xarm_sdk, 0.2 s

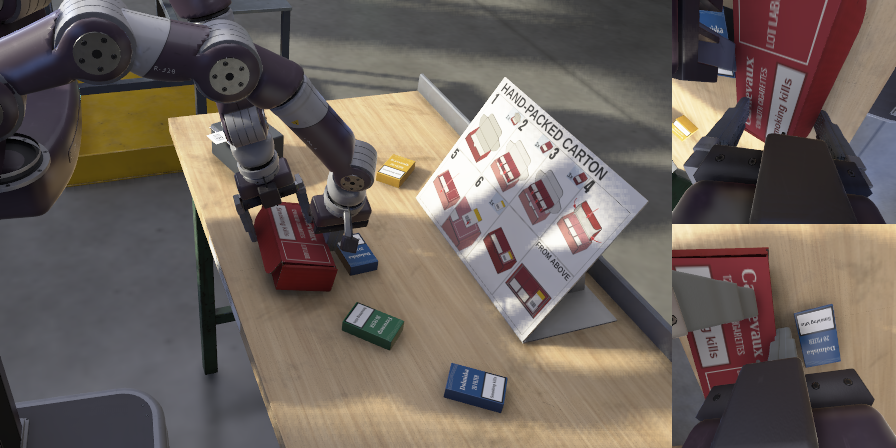R 556 -100 42, -4 33 -94, 100 9 -1, 0. L 473 -51 56, 28 3 -96, -96 -2 -28, 94. Base. Camera 267 -1070 858, 23 76 -61, 97 -24 7
right.set_servo_cartesian([555.5, -100.3, 41.8, -179.3, -19.5, 94.7])
right.set_gripper_position(0)
left.set_servo_cartesian([472.9, -51.2, 56.0, -163.6, 1.0, -88.4])
left.set_gripper_position(850)
base.move(0.0, 0.0, 0.0)

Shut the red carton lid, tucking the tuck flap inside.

right.set_servo_cartesian([549.3, -99.1, 41.2, -178.3, -19.9, 95.0])
left.set_servo_cartesian([475.3, -52.5, 65.8, -166.2, 0.3, -88.0])
left.set_gripper_position(846)
base.move(0.1, 0.0, 0.0)
